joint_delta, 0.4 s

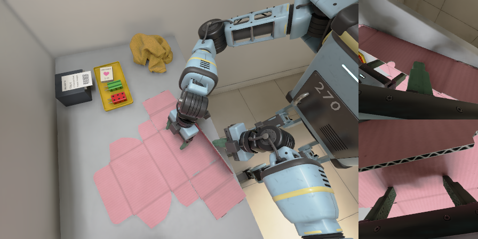R joints 81 35 -70 99 52 -82 45, 539 -153 17, 27 7 -96, -25 97 0, 90. L joints 107 14 -107 118 42 -65 127, 412 -66 66, 41 -37 -83, -6 90 -43, 0. Torso joints 430. Base. Camera 629 43 646, -18 -38 -91, -94 34 5

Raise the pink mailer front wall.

R493498496490505506493499 L486547507400630654372500 B500500500
